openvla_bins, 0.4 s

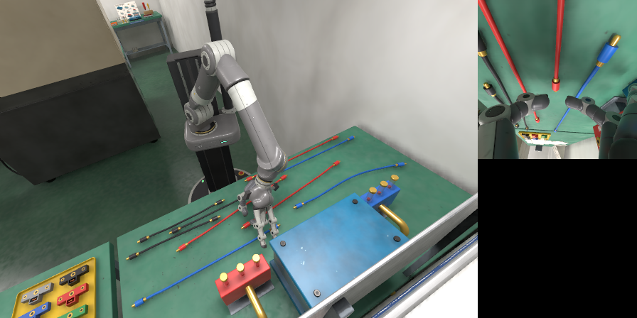R 37 234 846, -27 84 47, 55 54 -64, 26, tips 0 -26 158, 30 124 157, 0 24 160, -30 125 157. Base. Camera 811, -12 -71 -70

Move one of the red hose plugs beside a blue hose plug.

130 141 143 128 127 127 44 128 128 128 128 128 128 128 128 128 128 128 128 128 128 128
